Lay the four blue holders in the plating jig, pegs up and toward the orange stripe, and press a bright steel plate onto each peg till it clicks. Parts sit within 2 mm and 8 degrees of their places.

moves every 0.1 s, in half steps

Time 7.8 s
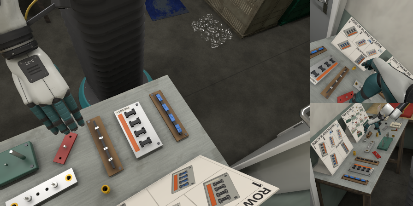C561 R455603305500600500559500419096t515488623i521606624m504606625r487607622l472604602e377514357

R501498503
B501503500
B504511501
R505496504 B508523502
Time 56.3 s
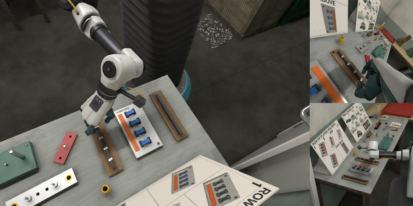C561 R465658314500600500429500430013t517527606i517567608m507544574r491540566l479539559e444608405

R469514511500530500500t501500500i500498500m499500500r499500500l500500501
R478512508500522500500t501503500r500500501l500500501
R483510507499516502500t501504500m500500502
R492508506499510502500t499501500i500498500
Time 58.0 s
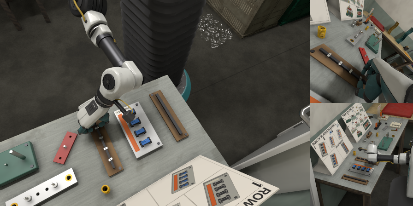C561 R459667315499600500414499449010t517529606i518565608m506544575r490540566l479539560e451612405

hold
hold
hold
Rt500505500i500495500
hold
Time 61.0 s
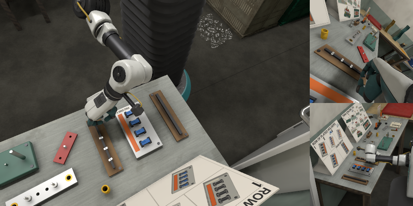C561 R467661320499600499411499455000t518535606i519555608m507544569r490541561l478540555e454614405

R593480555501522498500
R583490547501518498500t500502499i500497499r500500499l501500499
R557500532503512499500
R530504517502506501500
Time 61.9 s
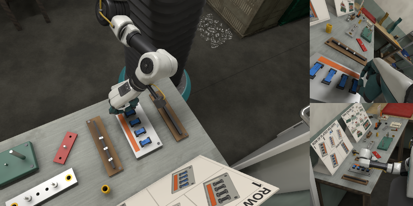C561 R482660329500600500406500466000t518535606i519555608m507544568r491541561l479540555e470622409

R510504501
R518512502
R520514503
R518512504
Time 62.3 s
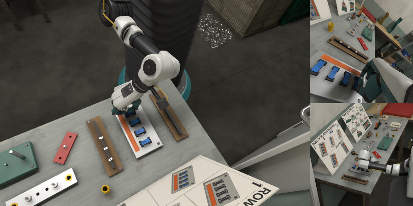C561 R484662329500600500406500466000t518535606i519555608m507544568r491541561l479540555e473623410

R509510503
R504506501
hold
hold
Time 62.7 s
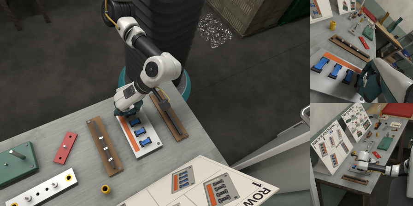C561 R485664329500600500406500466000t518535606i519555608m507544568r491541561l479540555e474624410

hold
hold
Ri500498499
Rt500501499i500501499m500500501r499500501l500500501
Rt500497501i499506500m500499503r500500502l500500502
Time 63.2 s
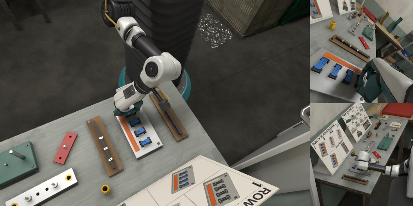C561 R485664329500600500406500466000t518535606i519556608m507544569r490541561l479540555e474624410

Rt500495501i499509500m500500506r500498503
Ri499508500r500499503l500500502
Rt500497500m500500502
Ri500501500m500500501r500500502l500500502
Rr500501502
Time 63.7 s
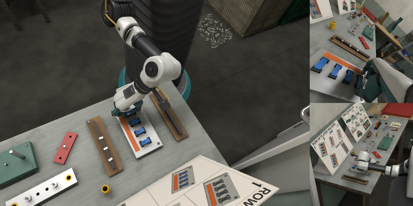C561 R485664329500600500406500466010t518529607i518565608m507543574r490539565l478540558e474624410

Rl500499501
R499492502
R499486504l500499501
R494484504
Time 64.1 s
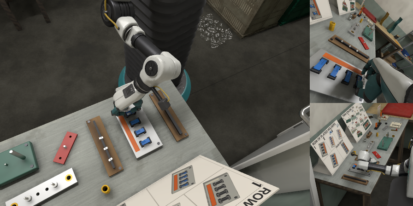C561 R485663329500600500406500466010t518529607i518564608m507543575r490540566l478539559e474624410

R492486506501500498500
R492490506
R494492504l501500500
hold
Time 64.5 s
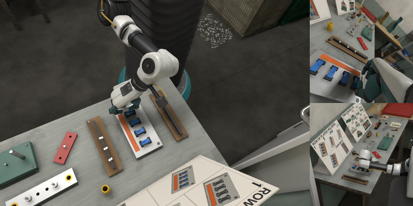C561 R483662330501600500406501466010t518529607i518564608m507543575r490540566l479539560e471623410

hold
hold
R496498494497496509500
R489498488494494517500
R485500482490492522500
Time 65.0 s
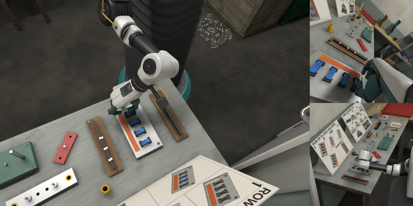C561 R482662329496600499407495464010t518529607i518564608m507543575r490540566l479539560e472623411

R485500482490494522500
R489502488492496516500
R494502494
R498502499499498504500
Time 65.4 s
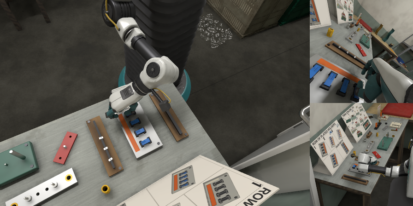C561 R479662326485599494409484462010t518529607i518564608m507543575r490540566l479539560e475624411

R500502500
R502504501
R500504500
hold
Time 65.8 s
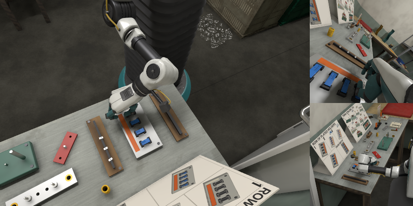C561 R479664325484599494409483461010t518529607i518564608m507543575r490540566l479539560e475624411

R501500503
R501496503
R501490503
R501488503
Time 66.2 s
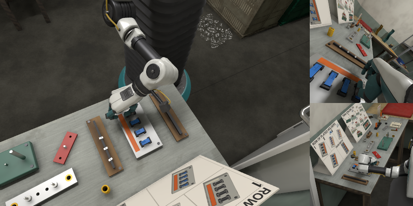C561 R479663325484599494409483461010t518529606i518564608m507543575r490540566l479539560e475624411

R501488503
hold
R500494500
hold
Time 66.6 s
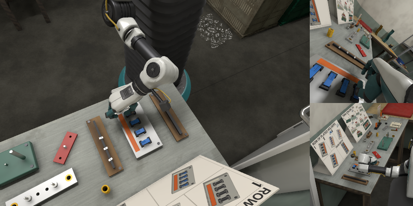C561 R479662326484599494409483461010t518529607i518564608m507543575r490540566l479539560e475624411

hold
hold
R501494503
R500488500
R496480494501500498500
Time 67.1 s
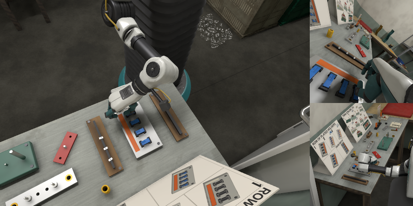C561 R479661325484599494409483461010t518529607i518564608m507543575r490540566l479539560e474624411

R487476483502502494500
R467480461503502491500
R448488442505502485500
R439500431506502483500
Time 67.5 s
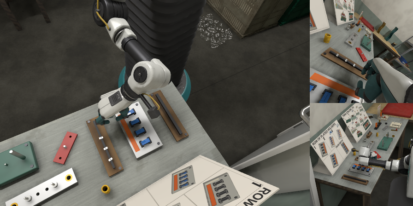C561 R472659317492600497408491462010t518529607i518564608m507543575r490540566l479539560e468619404

R441510432506502483500
R456514449504502487500
R473512468503502491500
R489506488
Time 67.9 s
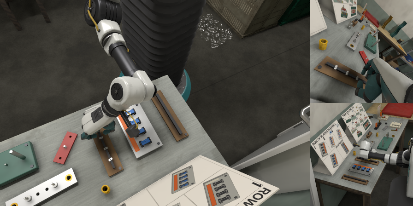C561 R464662307501600500407501463010t518529607i518564608m507543575r490540566l479539560e464613396

hold
hold
R500508500499502504500
R501516498499506504500
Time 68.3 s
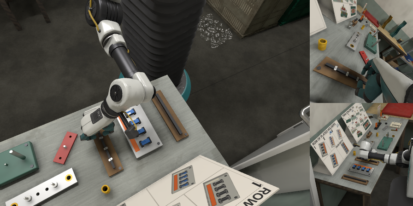C561 R464663307499600500407499464010t518529607i518564608m507543575r490540566l479539560e465613395

R503520499499506504500
R502514501
R501510503
R499504502
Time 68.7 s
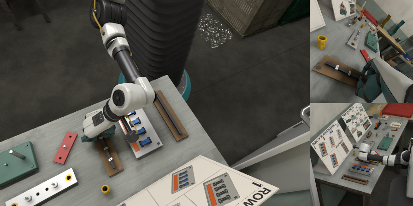C561 R464667307498600500406498466010t518529607i518564608m507543575r490540566l479539560e468614395

hold
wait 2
Rt500505500i501495500
hold
Ri500495500
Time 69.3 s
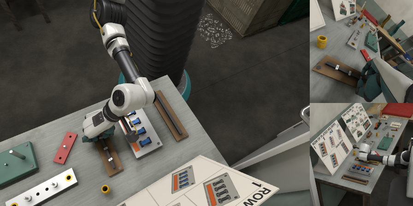C561 R464667307498600500406498466004t518533607i519561608m507543575r490540566l479539560e469614395

Rt500502500i500495500
Ri500495500
Rt500498499i500499499
Rt500500499i500499499m500500498r500500498l500500498
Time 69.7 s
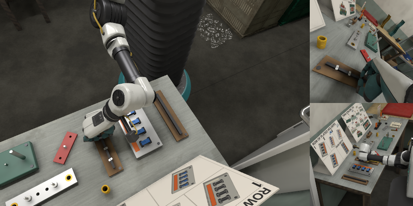C561 R464667307498600499406498466001t518534606i518557608m507543575r490540566l479539560e468614395

Rt500500499i500500499m500500497r500500497
Rt500502499i500498499m500500497r500500497l500500497
Rm500500497r500500497
Rt500501500i500498500m500500497l500501498
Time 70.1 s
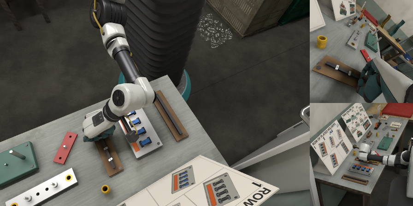C561 R464667307498600500406498466000t518535605i519556607m507543571r490540563l479539556e468614395

Rr500501498
Rm500500498
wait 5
R501496503
hold
R502494501
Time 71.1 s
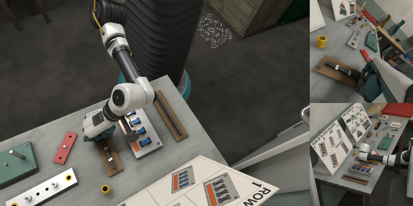C561 R464667307498600500406498466000t518535606i519556607m507544568r490541561l479540555e468614395

R504492501t500501500i500497499
R510482508
R524470517
R549464531
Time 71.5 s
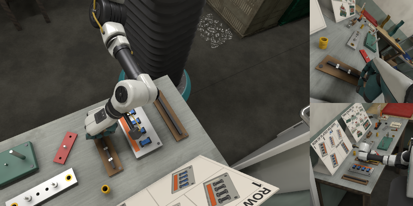C561 R467663308498600499406498466000t518534606i519555608m507543568r490541561l479540555e468614396

R576468544501502498500
R592478554
R590486551501500496500
R569494540
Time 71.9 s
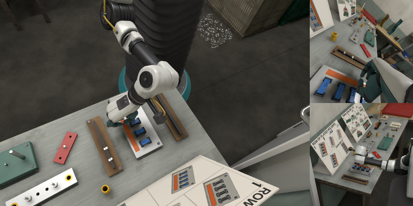C561 R483660318500600500406500466000t518534606i519555608m507543568r490541561l479540555e475619401

R540500524
R517502512
hold
hold
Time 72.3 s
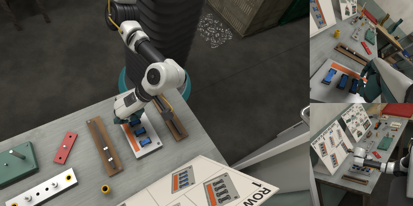C561 R487660320500600500406500466000t518534606i519555608m507543568r490541561l479540555e479621403

R510504501
R518512502
R522514503
R516512503
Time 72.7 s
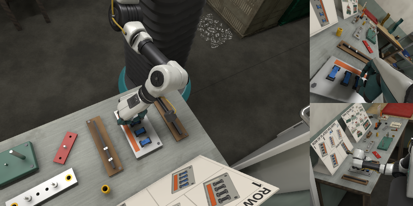C561 R490663320500600500406500466000t518534606i519555608m507543568r490541561l479540555e482621403

R508508501500500500500
R504506501
hold
hold
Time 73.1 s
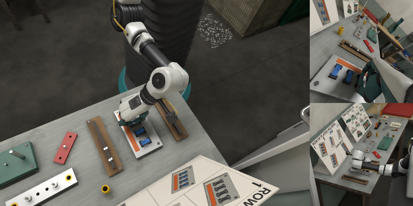C561 R490664320500600500406500466000t518534606i519555608m507543568r490541561l479540555e483622403

hold
Ri500499499m500500501
Rt500499500i500503500m500500502r500500502l500500501
Rt500496501i499508500m499501504r500498503l501499503
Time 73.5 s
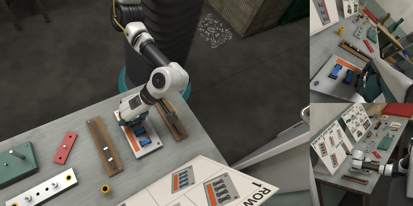C561 R490664320500600500406500466001t518534606i519557607m507543569r490541562l478540556e483622403

Rt500495500i499509500m499501504r500498503
Rt500496500m500500502r500500502l500499503
Rm500500502r500500502
R499494502
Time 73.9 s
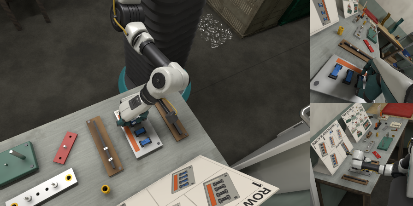C561 R490664320500600500406500466010t517529606i518565607m506544573r491540565l479539559e483622403

R497488503r500500501
R494484504m500500501
R492484506
R492486506500502500500
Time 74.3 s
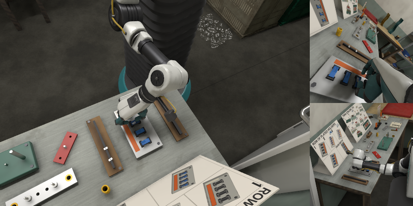C561 R489662320500600500406500466010t518529606i518565607m506544574r491540566l479539560e481622403

R494490506
hold
hold
hold
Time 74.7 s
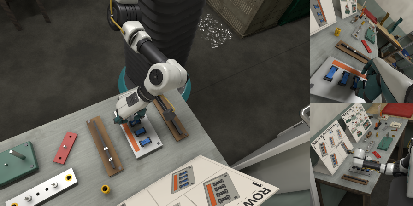C561 R488662321500600500406500467010t518529606i518565607m506544574r491540566l479539560e480622404

R497498501487498494500
R496500501470494488500
R491504501444490477500
R492506499426486469500
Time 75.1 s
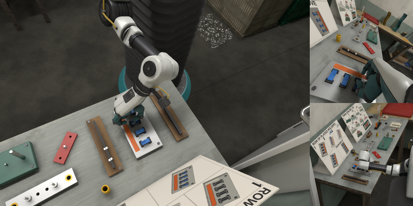C561 R487663320511597476407501463010t518529606i518565607m506544574r491540566l479539560e472623410

R493508502431486468500
R497508501449488475500
R503504499473494487500
R504502495
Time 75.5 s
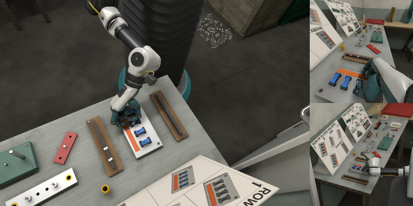C561 R487664318526583450410502456010t518529606i518565607m506544574r491540566l479539560e458623423

R506500496496500499500
hold
R503498499
hold
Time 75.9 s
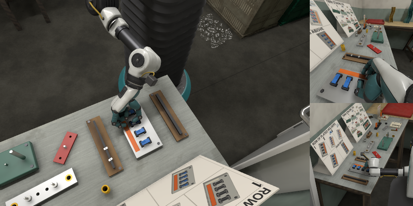C561 R488664318526582449410502456010t518529606i518565607m506544574r491540566l479539560e459623424

hold
hold
hold
R503498499
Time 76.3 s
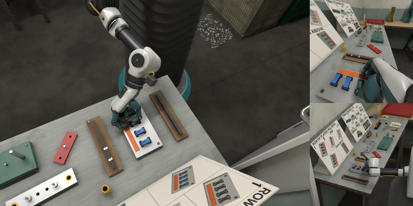C561 R488664318526582449410502456010t518529606i518565607m506544574r491540566l479539560e459623423

hold
hold
hold
R501496504
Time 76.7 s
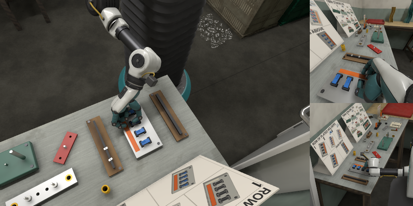C561 R488664317526582449410502456010t518529606i518565607m506544574r491540566l479539560e459623423

R499494504502500501500
R501490504513502506500
R503486503529506514500
R507484504555510525500
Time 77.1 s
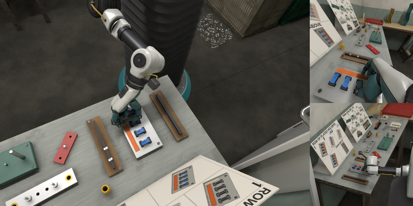C561 R487663319520589460409502459010t518529606i518565607m506544574r491540566l479539560e461623421

R511486506573514533500
R513486506570512530500
R511490506554510522500
R505494504530506512500
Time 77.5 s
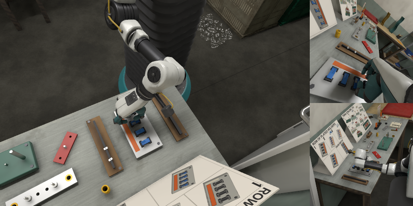C561 R488662321503600496406501466010t518529606i518565607m506544574r491540566l479539560e478622405

hold
hold
hold
hold
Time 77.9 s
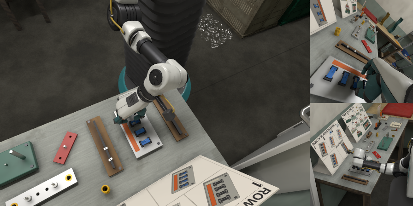C561 R488662321501600501406501467010t518529606i518565607m506544574r491540566l479539560e480621403

R494498494495496509500
R487498487492492516500
R484500484490492522500
R485500482490492522500
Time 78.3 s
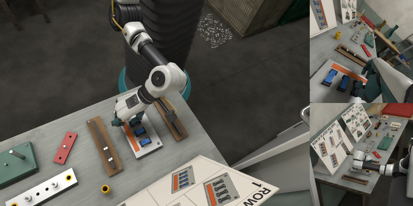C561 R485662318490599496408489463010t518529606i518565607m506544574r491540566l479539560e482622404

R489502488492494516500
R494502494495496509500
R498502499
R499502502
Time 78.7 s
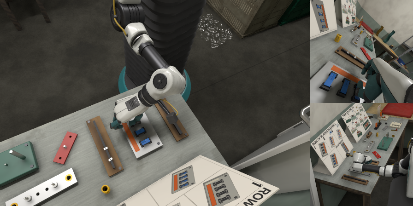C561 R484663316484599493409483461010t518529606i518565607m506544574r491540566l479539560e483622404

R499502502
R499502502
R501502503
hold
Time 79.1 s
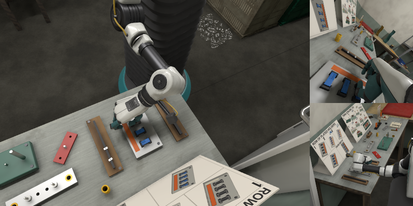C561 R484664316484599493409483461010t517529606i518565607m506544574r491540566l479539560e483622404

R501496503
R499490502
R499488502
R499488502
